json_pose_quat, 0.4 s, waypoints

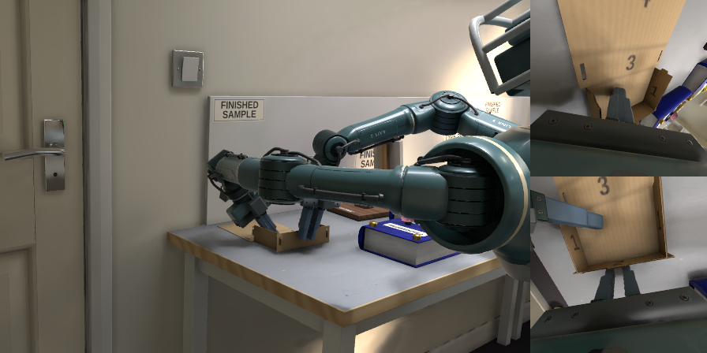R 478 122 39, 14 12 -98, -9 -99 -13, 16. L 565 139 16, -30 -54 -79, -18 -78 60, 0. Base. Camera -401 1024 404, 74 -65 -19, -65 -76 5
{"right": {"position": [0.478, 0.122, 0.039], "rotation": [0.063, -0.994, 0.048, -0.070], "gripper": 0.016}, "left": {"position": [0.565, 0.139, 0.016], "rotation": [0.303, 0.936, -0.135, -0.116], "gripper": 0.000}, "base": [0.000, 0.000, 0.000]}

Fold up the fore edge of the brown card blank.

{"right": {"position": [0.476, 0.103, 0.062], "rotation": [0.042, -0.991, 0.051, -0.114], "gripper": 0.023}, "left": {"position": [0.564, 0.141, 0.005], "rotation": [0.288, 0.940, -0.130, -0.132]}}
